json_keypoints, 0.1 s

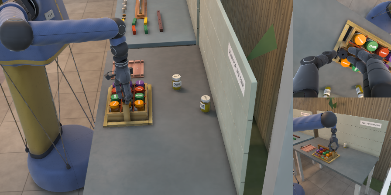R 658 -362 158, -1 0 -100, -63 78 0, 32, tips 0 -28 177, 15 27 178, -15 27 178. Base. Camera 1214 -1734 1185, -25 78 -58, 96 27 -6
{"arm": {"points": [659.1, -362.2, 277.9, 674.5, -382.7, 157.8, 641.7, -342.1, 158.0], "thumb": [0.0, -27.9, 176.5], "index": [15.2, 26.8, 178.0], "middle": [-15.2, 26.7, 177.8]}, "base": [0.0, 0.0, 0.000]}

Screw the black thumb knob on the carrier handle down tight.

{"arm": {"points": [658.8, -361.4, 278.8, 682.4, -373.6, 159.0, 636.2, -349.6, 158.7], "thumb": [0.0, -27.7, 176.5], "index": [15.2, 26.2, 177.9], "middle": [-15.2, 26.4, 177.8]}, "base": [-0.1, 0.1, 0.000]}
